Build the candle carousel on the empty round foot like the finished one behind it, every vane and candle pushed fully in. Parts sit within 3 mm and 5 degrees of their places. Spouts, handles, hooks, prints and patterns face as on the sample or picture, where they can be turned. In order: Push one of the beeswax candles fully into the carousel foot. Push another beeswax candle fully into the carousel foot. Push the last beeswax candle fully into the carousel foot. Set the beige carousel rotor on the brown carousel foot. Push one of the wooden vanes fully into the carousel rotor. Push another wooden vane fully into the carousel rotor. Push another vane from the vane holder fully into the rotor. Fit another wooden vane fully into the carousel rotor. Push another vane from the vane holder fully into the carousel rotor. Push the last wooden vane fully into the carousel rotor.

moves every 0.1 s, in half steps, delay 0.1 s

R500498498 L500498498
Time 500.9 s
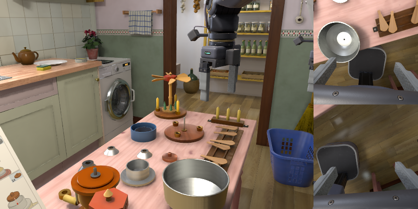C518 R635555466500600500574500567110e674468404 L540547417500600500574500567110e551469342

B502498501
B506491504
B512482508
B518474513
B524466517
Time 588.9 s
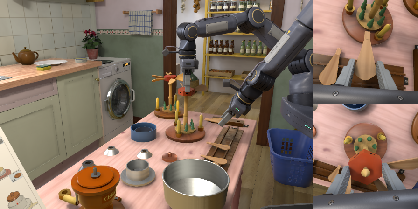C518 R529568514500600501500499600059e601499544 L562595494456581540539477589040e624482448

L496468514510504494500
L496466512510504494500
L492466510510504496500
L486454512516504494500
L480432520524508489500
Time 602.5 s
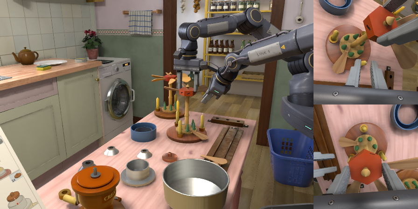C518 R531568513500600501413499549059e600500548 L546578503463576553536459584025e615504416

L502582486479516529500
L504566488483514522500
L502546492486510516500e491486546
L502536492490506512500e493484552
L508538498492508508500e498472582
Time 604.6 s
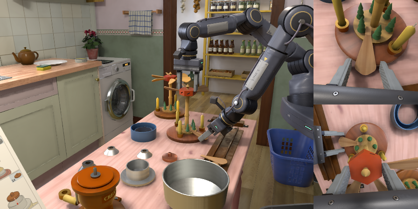C518 R531568513500600501413500549059e600500548 L546615498448573543561497579053e609500464

hold
hold
L502498498500500500460
L502498500500500500460
L502498500500500500460
hold
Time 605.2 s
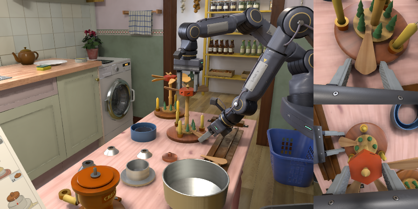C518 R531568513500600501413499549059e600500548 L546615498448573543561497579046e609501464

L502500500500500500460
hold
L508496496
L518492488
L530482479
L543472469500500498500
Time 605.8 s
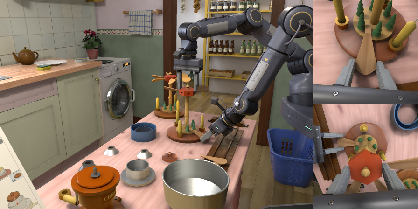C518 R531568513500600501413500549059e600500548 L548615497448574543561497579040e609500464

L543460475504498492500
L532450491510498484500e522462415
L520442506513498478500e519474382
L510446506512498480500e517488392
L502456502508496488500e517492440
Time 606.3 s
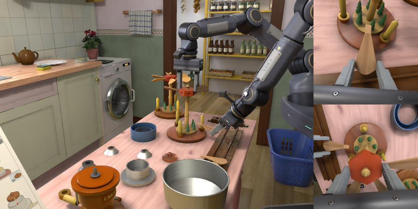C518 R531568514500600501413499549059e600500548 L556604493455576547559486579040e615490448

L504464504508496490500e518482502
L508466508508498488500e521474538
L510464508508498486500
L510448510512498480500
L512428512515496474500
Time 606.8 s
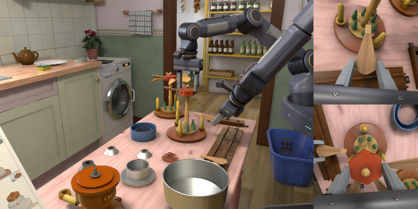C518 R531568513500600501413499549059e600500548 L557594494463577551555474579040e621485446

L514420514515494470500
L510418516515494472500
L500432516511496478500
L492448514508498486500
L490468510
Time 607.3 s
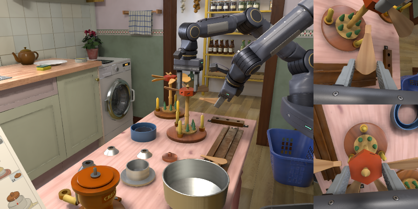C518 R531568513500600501413499549059e600500548 L559575498478577560543452577040e630478455

L492484506
hold
hold
L502498500
hold
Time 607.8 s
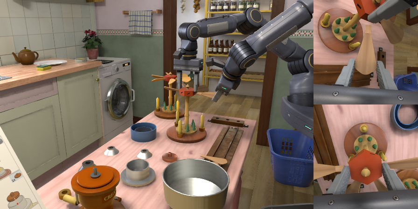C518 R531568513500600501413499549059e600500548 L557571499480577561542450576040e631477456

hold
L496496504
L490496506502502500500
L490498506
L490498506
R504498500 L492498506
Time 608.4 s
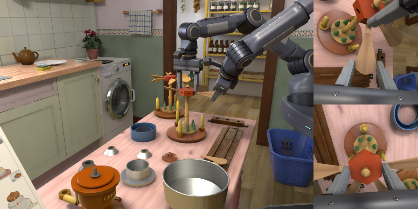C518 R531568513500600501413500549059e600500548 L555570500481576562542449575040e629478456

R506498500 L492498506
R508498498 L492498504
R510498496 L488498506
hold
L492496506
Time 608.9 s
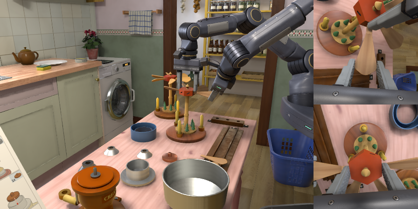C518 R530568514499600501413498550059e601499549 L553571501482577562542449575040e628480458

hold
hold
R508498492 L502496502
R506498494 L508496500
R504500494 L512496498
L514496498
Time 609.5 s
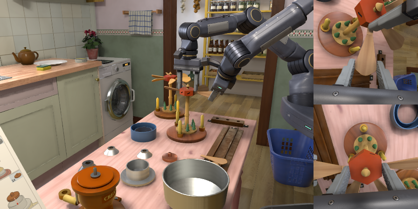C518 R531568514500600502413499549059e601499548 L554570501481577561541450576040e628479457

hold
R498498502 L510498500
hold
R498498502
L508498500500502498500
L504498504500498498500
R500498500 L498496508498492498500
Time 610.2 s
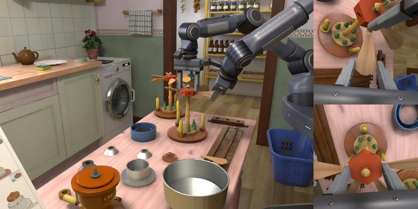C518 R531568513501600501413500549059e600500548 L554570500480576561541450576040e629478457

R504498500 L494496508
R506498498 L490496508
hold
R510498492 L492498504502498502500
hold
